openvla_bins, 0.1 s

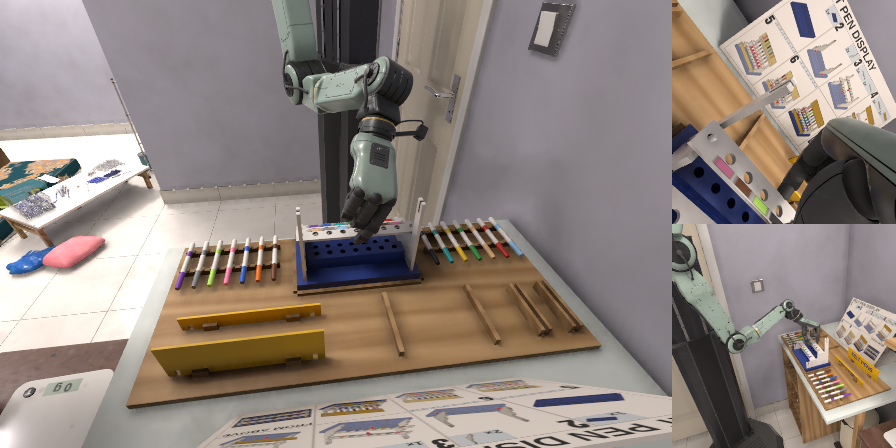R 41 8 588, -34 76 55, 8 61 -79, 16, tips 20 31 149, 20 79 150, 8 53 78, -13 51 69. Base. Camera 489, -1 -79 -62

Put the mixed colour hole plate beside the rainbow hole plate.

128 128 128 128 128 128 42 128 127 128 128 129 128 128 128 128 128 128 128 128 128 128
